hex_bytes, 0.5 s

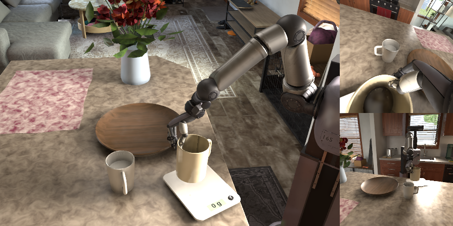R 27 639 806, 1 88 -47, -89 22 39, 0, tips 13 31 104, 18 40 105, 7 43 104, -11 41 102. Camera 789, 0 54 84, 100 -1 0

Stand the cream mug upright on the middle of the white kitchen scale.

7B67A88F98117F37E9FFF80E7FF8018008008007F87F67F280A7ED7FE
